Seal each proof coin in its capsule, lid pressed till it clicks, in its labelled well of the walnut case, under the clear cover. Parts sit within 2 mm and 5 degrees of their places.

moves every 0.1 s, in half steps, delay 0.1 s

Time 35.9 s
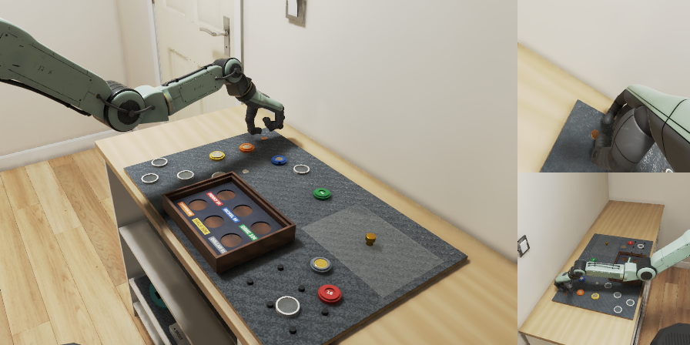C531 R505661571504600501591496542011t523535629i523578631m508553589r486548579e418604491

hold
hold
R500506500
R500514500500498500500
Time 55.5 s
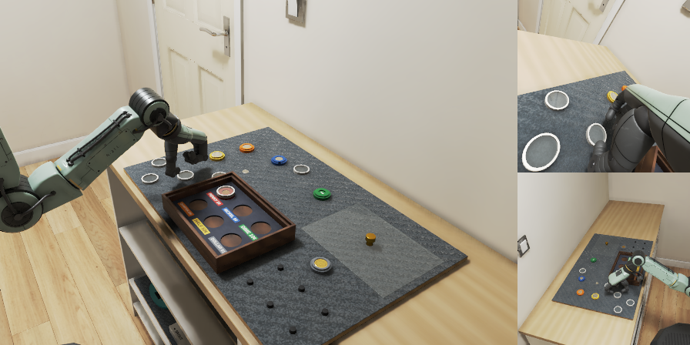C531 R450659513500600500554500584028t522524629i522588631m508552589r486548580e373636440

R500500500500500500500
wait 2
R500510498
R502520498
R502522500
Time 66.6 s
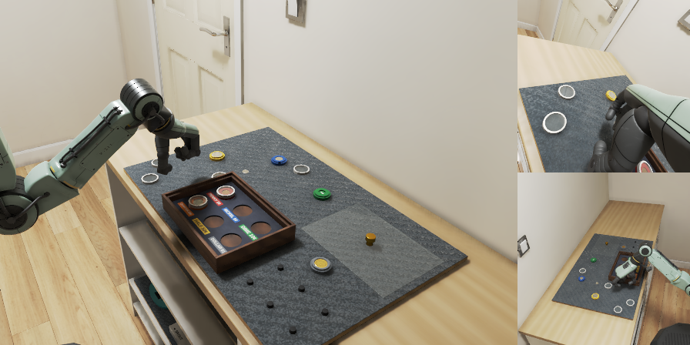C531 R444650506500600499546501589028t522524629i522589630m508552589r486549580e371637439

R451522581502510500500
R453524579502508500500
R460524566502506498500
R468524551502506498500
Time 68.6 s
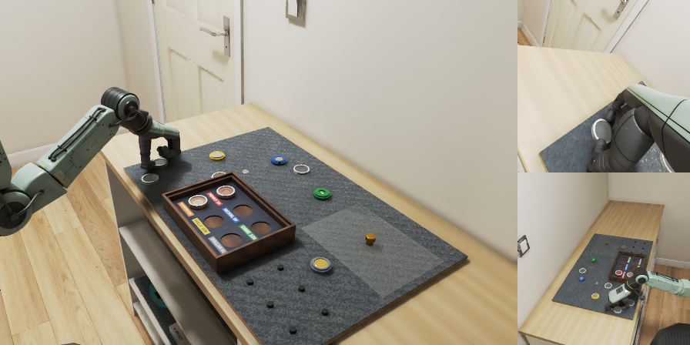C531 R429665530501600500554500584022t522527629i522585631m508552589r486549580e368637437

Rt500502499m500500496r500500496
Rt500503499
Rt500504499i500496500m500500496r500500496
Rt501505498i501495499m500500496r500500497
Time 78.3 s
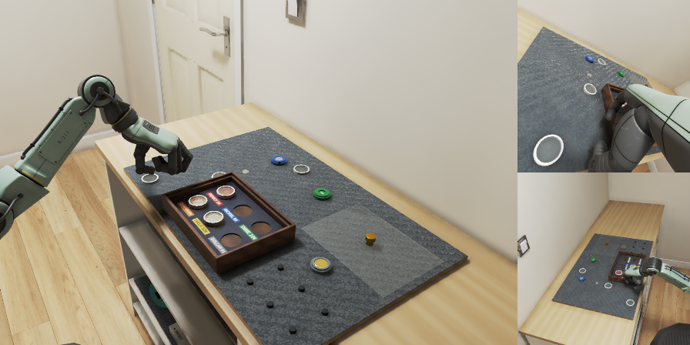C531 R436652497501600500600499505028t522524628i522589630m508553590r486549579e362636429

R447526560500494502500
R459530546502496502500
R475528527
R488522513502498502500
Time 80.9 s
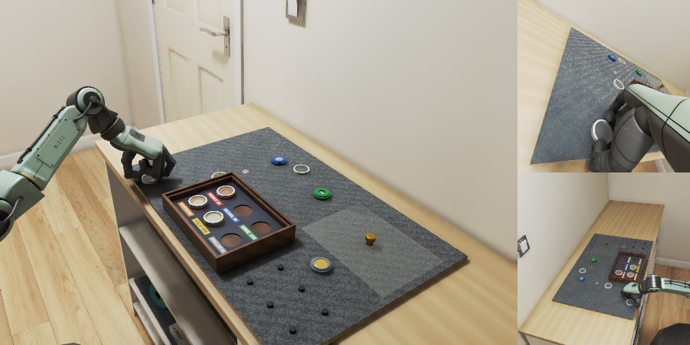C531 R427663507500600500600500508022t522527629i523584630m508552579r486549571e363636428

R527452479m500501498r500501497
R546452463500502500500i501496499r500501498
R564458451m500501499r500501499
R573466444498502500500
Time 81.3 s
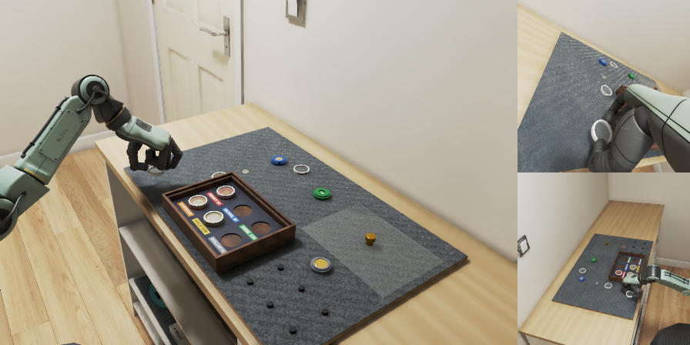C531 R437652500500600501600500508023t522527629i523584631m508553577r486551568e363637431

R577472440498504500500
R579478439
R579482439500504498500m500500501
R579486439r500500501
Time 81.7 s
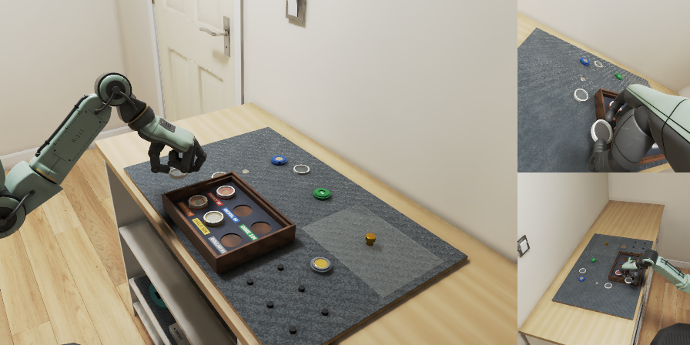C531 R454647486499600501600501505023t522527629i523584631m508554577r486551568e367637436

R579490439498504498500
R579494439
R579496439498504498500
R580496437
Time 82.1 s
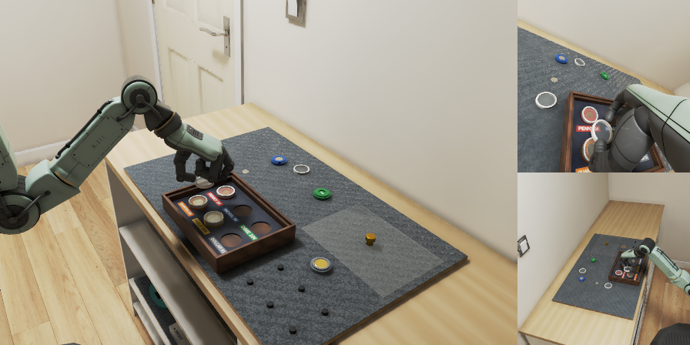C531 R472646472499600501600501503023t522527629i523584631m508554577r486551569e376636440

R582498437498504498500
R581500439
R579502439500504498500
R579504439
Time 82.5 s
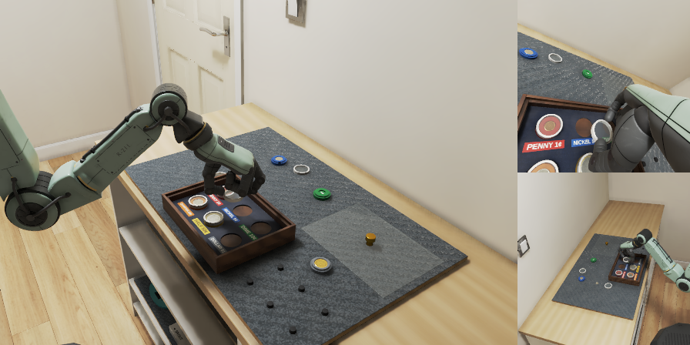C531 R490645458499600501600501501023t522527629i523584631m508554577r486551569e389634440

R579506439498504498500
R581510439
R581512441
R579514439500504498500
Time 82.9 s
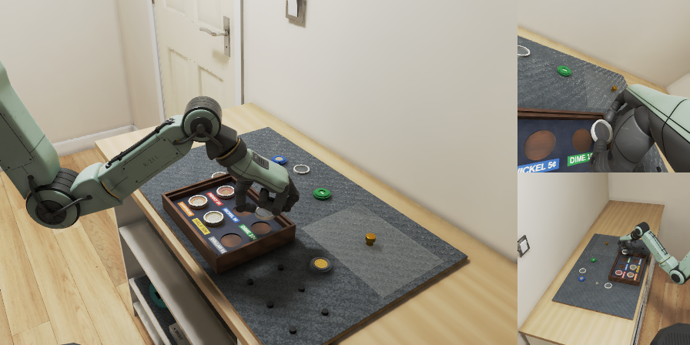C531 R508647444499600500600501499023t522527629i523584631m508554577r486551569e402630437

R579516439
R577522442500504498500
R575526446
R562532455498502498500
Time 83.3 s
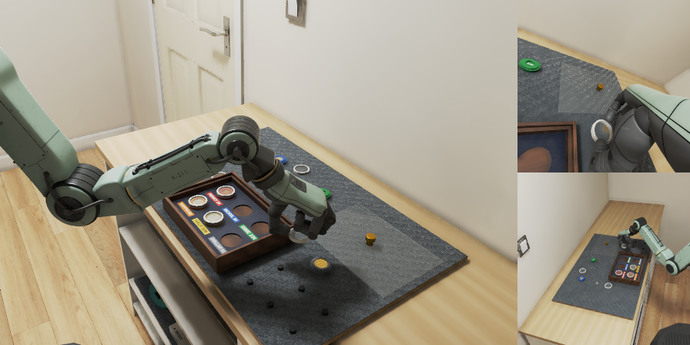C531 R525652430499600501600501497023t522527629i523584631m508554577r486551569e415624432

R546534465498502498500
R526530481
R513522493
R504512500
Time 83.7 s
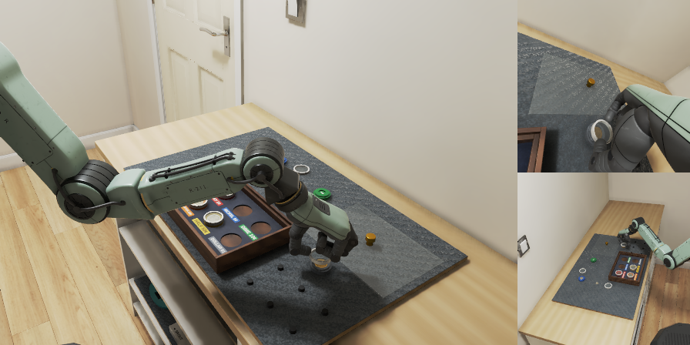C531 R532658425499600500600501496023t522527629i523584631m508554577r486551569e419622430

hold
hold
R500502502
Ri500495498m500500501
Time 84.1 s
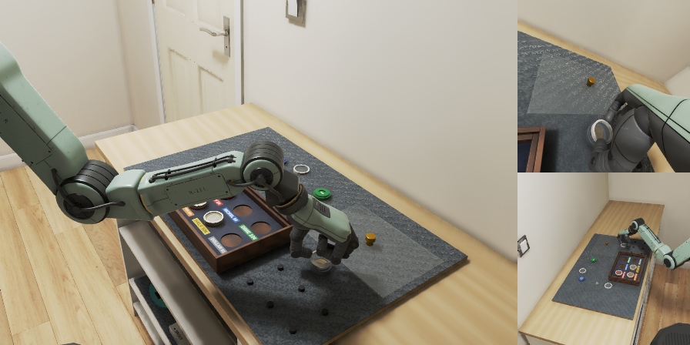C531 R532659425500600500600500496023t522527629i523584631m508554577r486551569e419622430

R502508502t501509497i501491496r500500501
R502516502t501512496i502488495r500501500
R502516502m500500499r500500499
R500514500t501513496i502487495m500500498r500500498
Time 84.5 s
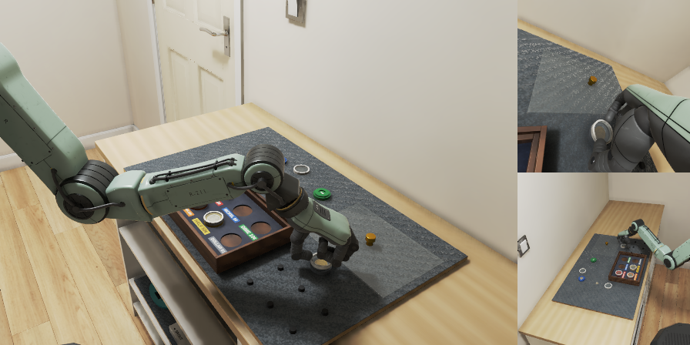C531 R533661425500600500600500496023t523527629i523584631m508554578r486551569e419622430

R500512500
R498514500
R498522500500502500500
R498528500
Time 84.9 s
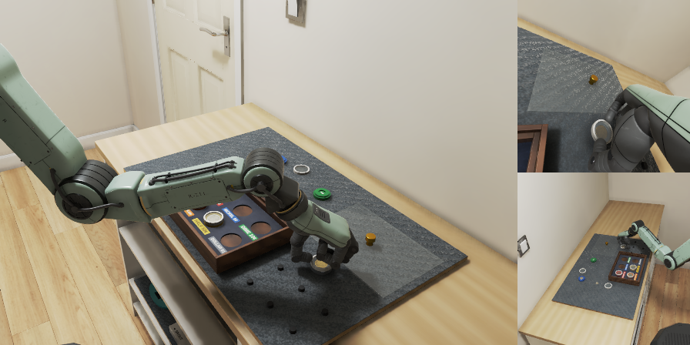C531 R533662425501600500600499495023t523527629i523584630m508554576r486551568e418622430

R498532500
R498534500
hold
hold
R498522500
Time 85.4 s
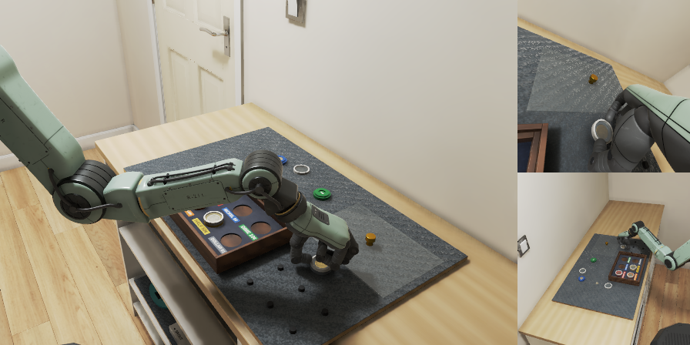C531 R533663425502600500600498495023t523526628i523584629m508554576r486551568e418623430

R498512502
R498500502
R498488500
R498480500
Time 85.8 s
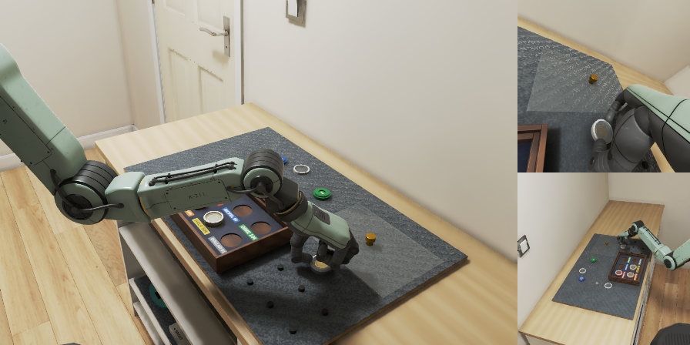C531 R533662425500600500600500495023t523527629i523584630m508554576r486551568e418623430

R500476500
R500486500
hold
hold
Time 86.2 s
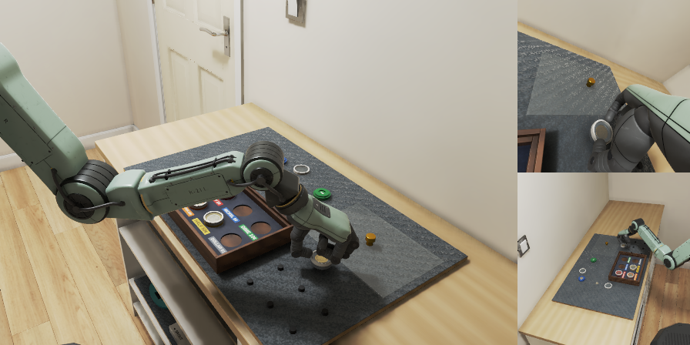C531 R533659425500600500600500495023t523527630i523584630m508554576r486551568e419622430

hold
R496488502
R490478503t500511496i502490497r500501500
R473468509t499510496i501492497
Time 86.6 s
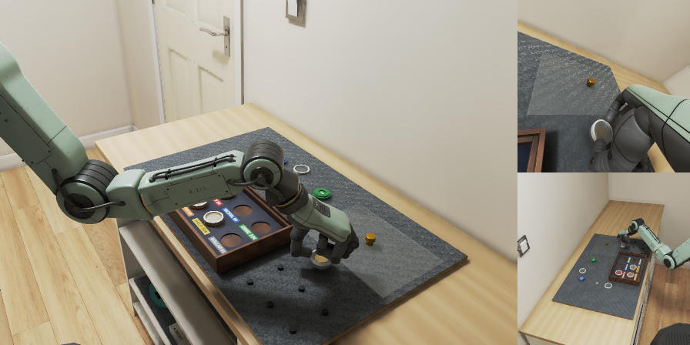C531 R532657425500600500600500495023t523527630i523584630m508554576r486551568e419622430

R450462516t499508497
R427464524t500507498i501493498
R410468528t500506498i501494498
R404476529
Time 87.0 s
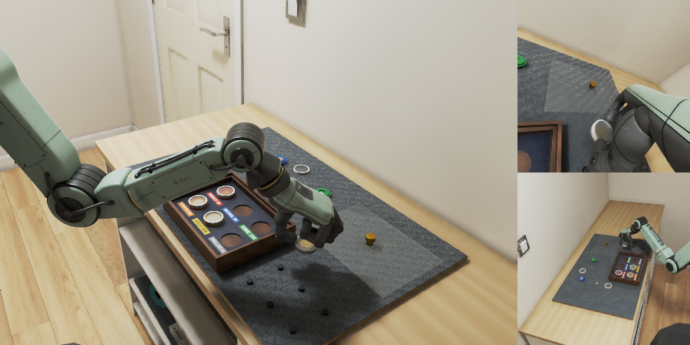C531 R519649429501600500600499495023t523527629i522584631m508554576r486552568e408628433

R400484531t500505498
R400496531
R404506531i501495498
R416518527
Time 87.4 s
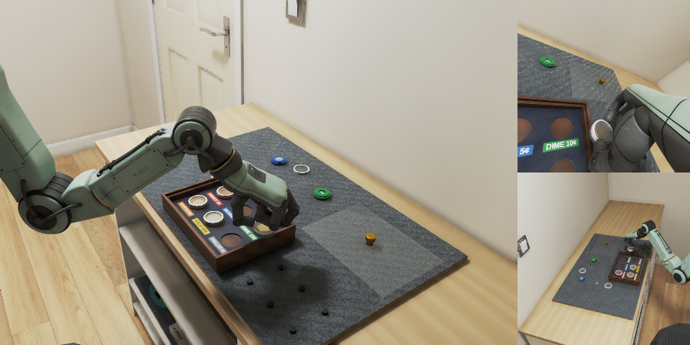C531 R497646436502600500600498495023t523527629i523584631m508554576r486552568e390634435

R435528519
R462530512r500499501
R485524504
R498514502t500504499m500500501
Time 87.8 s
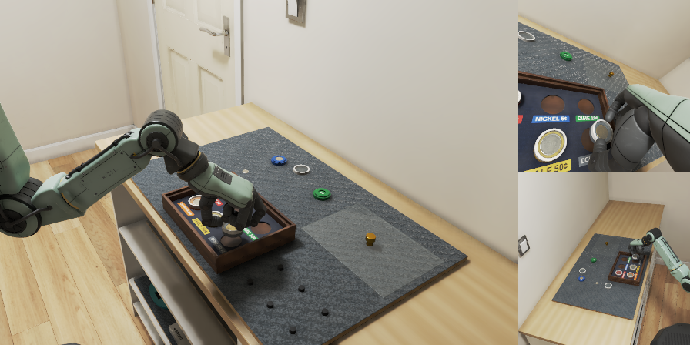C531 R485652440501600500600499495023t523527629i523584631m508554576r486551568e379636436

R500506502500498502500
hold
hold
R498510500
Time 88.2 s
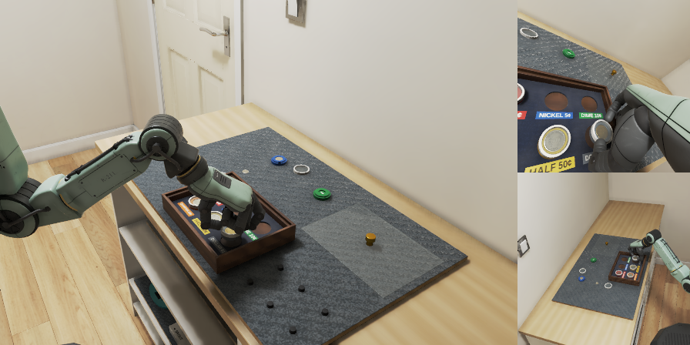C531 R485653440500600500600500496023t523527629i523584631m508554577r486551568e379636436

R498520500
R500520500
R500514500
R500512500
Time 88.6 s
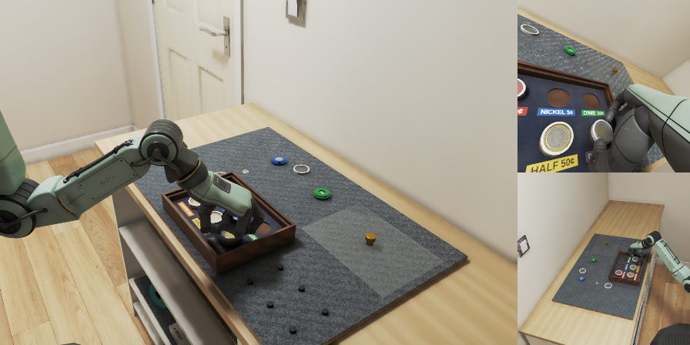C531 R485657440500600500600500496023t523527629i523584631m508554577r486551568e377636436

R500508500
R500504500
hold
hold
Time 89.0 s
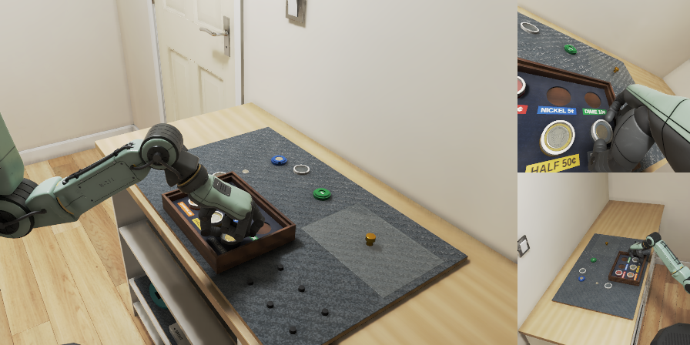C531 R485658440500600500600500496023t523527630i523584630m508554577r486551568e377636436

Rt500502499i500498499
R500500500t500501500i500500501
Rt500499500i500501500
hold
Rt500498500i500502500
hold
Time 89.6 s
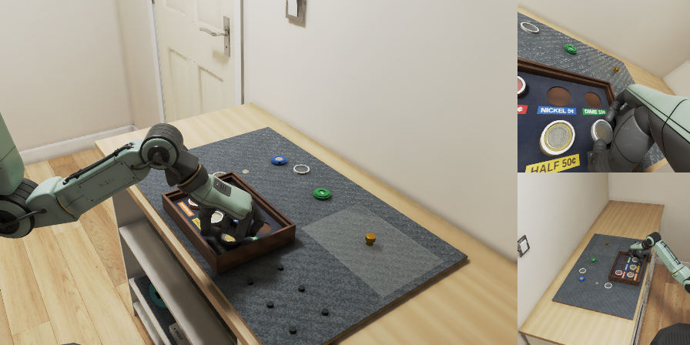C531 R485658440500600500600500496025t523525630i523585630m508554577r486551568e377636436

R500498500i500502500m500499504r500499503
R498490502t500500499m500500507r500499506
R497480506500498500500m500499509r500498508
R497476524500488500500t500501499m500500507r500499506
R495476546500478500500t499499500i499502500m500500505r500499505
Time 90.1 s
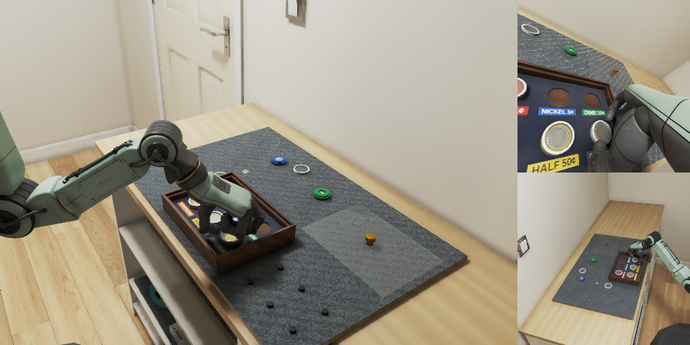C531 R485655441500600500600500498026t523525629i523587630m508553585r486549576e378636436

R491478561500472500500
R488480571502466500500
R489482575502464500500r500500501
R489486575500464500500
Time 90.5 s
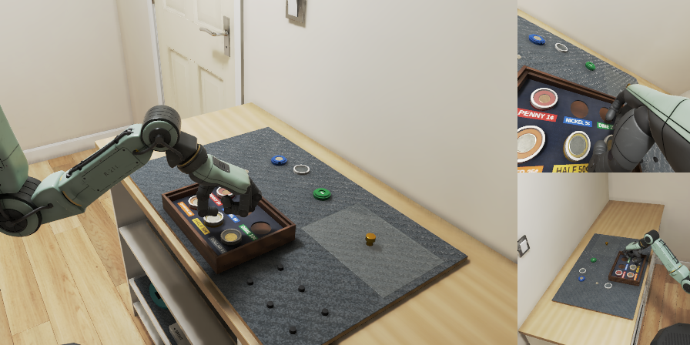C531 R483650456500600500598500521028t522524629i522589630m508553589r486549579e380636437

R487488575500464500500m500500501
R487490577502464500500
R489492577502464502500
R489494575502464502500
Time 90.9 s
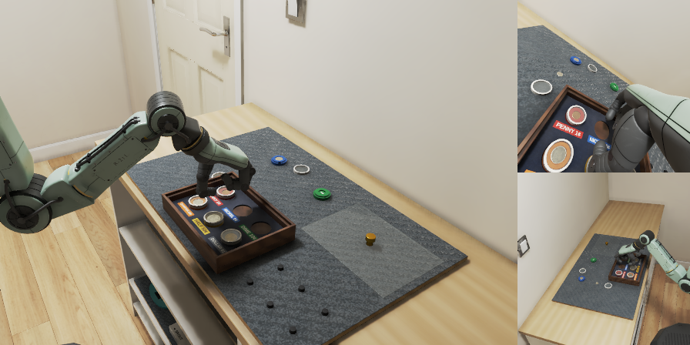C531 R480648473500600499588500547028t522524629i522589630m508553590r486549580e385635440

R489496575502464500500
R487500575502462500500
R487504575502462500500
R489508575502464500500
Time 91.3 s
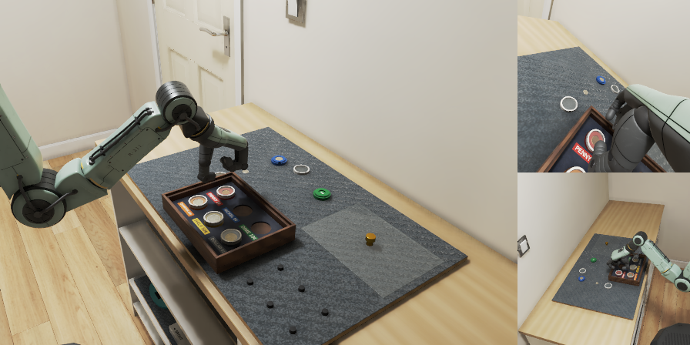C531 R477647490500600499571500570028t522524629i522589630m508553590r486549580e390634443

R489516577502464500500
R490524573502466500500
R491536561502472500500
R493544547502478500500
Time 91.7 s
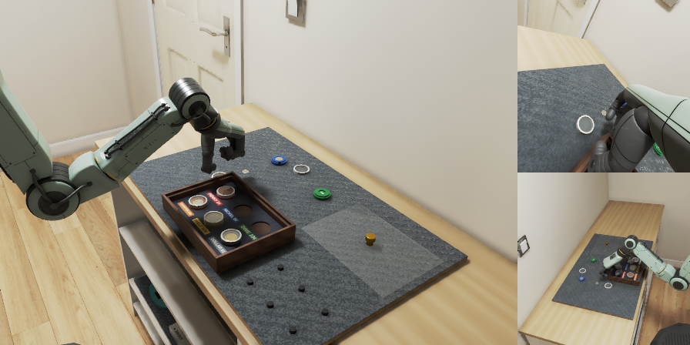C531 R475651506500600499550500587028t522524629i522589630m508553590r486549580e394632448

R495540526502486500500
R499528510
R500514502
R500504500
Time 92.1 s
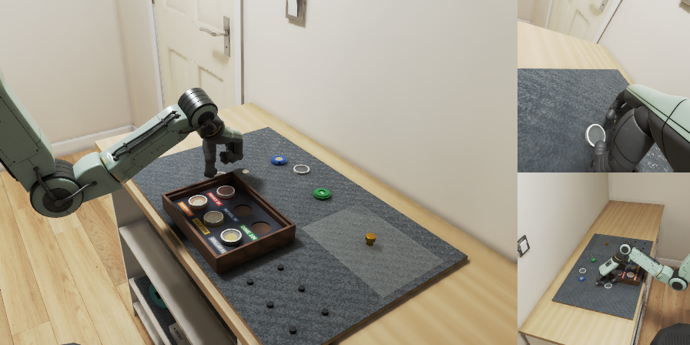C531 R474659511500600500542500591028t522524629i522589630m508553590r486549580e393632448

hold
hold
R500512498
R500522498
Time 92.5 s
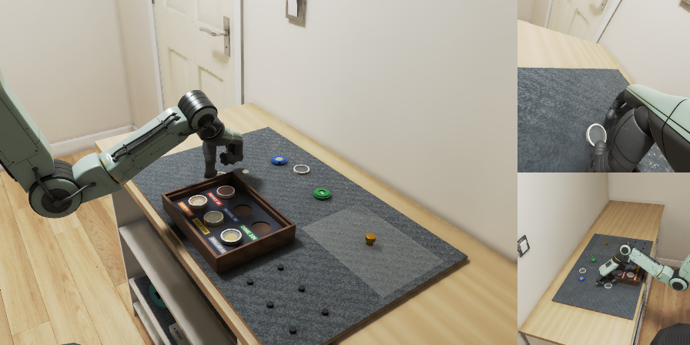C531 R474660511500600500542500591028t522524629i522589630m508553590r486549580e393633448

R498524500
R500520500t500502500i500498500
R500512500t501505500i501495500
R500504500
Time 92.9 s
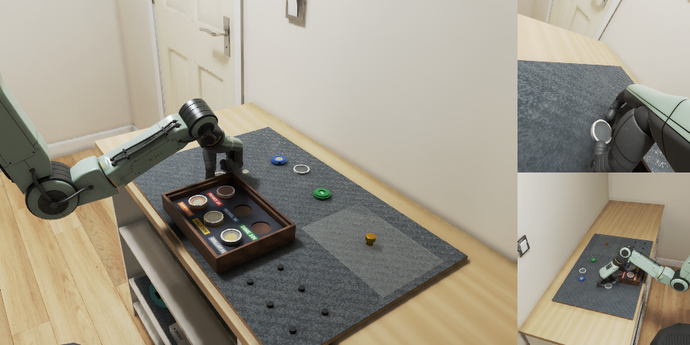C531 R474664511500600500542500591025t522526629i522587630m508553590r486549580e391633447

Rt500504500i500495500
Rt500498500i499500500
Rt500501499i500498499m500500499r500500499
R500502500t501503498i501496498m500499496r500500496
Rt501505499i501495499
Rt500506499i501494499m500500496r500500496
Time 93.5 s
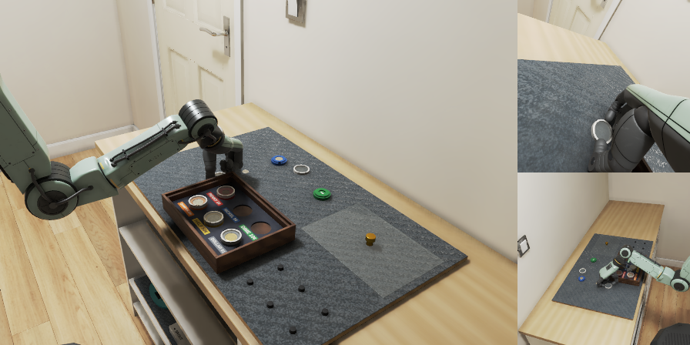C531 R474665511500600500542500591022t523527629i523585630m508552587r486549577e391633447

Ri501493498m500500496r500500497
Rm500500496r500500497
R500500500m500500496r500501497
R500492500t500505498i501494498m500500496r500501497
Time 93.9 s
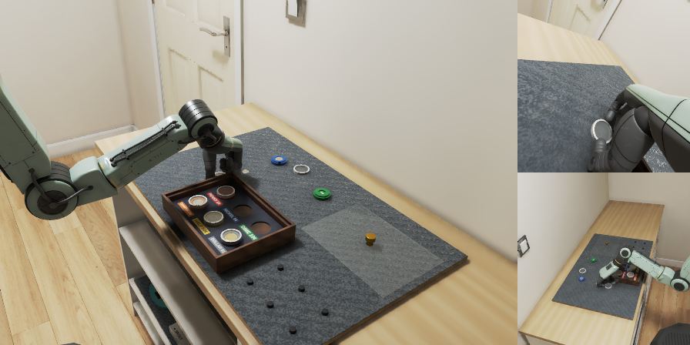C531 R474665511500600500543500590022t523527629i523584630m508552582r486549573e391633447

R504482502m500500496r500501497
R521470512500508500500i501495498m500500496r500501497
R538464522500516500500t500504499m500501497r500501497
R559470533500524500500r500501498
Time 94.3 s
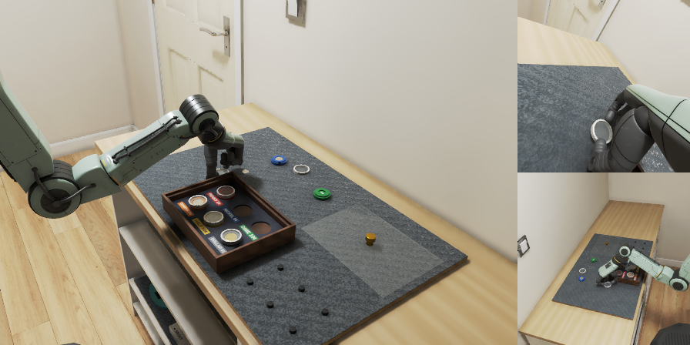C531 R477660513500600500546500589022t523527629i523584630m508552577r486550569e396631450

R576478541500530500500i500495499m500501500
R583484546500532500500
R585490548500534498500
R585496548500534498500
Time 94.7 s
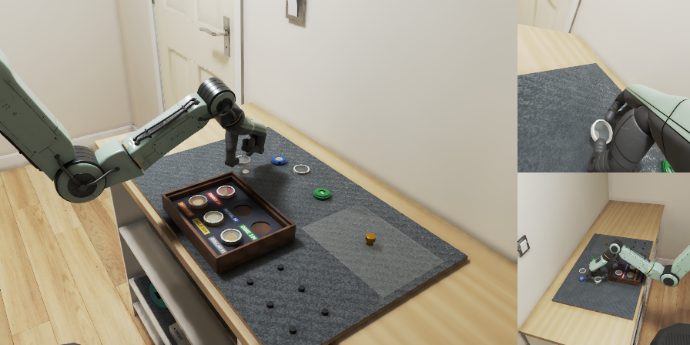C531 R494655522499600500565501576023t523527629i522584631m508554577r486551568e409625459

R581502546500534498500m500500501r500500501
R572508538500530496500
R557512531500522496500
R536512520500514496500
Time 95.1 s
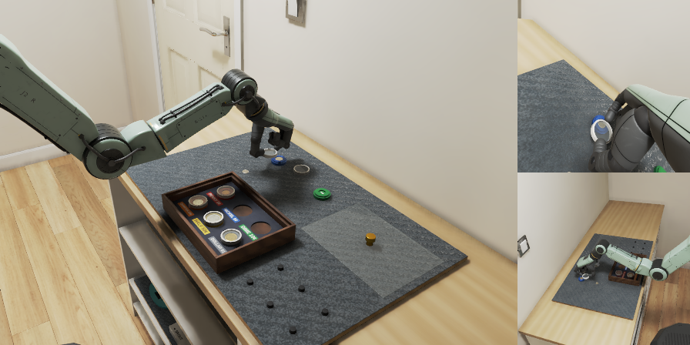C531 R511656531499600500581501558023t523527629i522584631m508554577r486551569e419617467

R519512510500508498500
R507508505502504498500
hold
hold
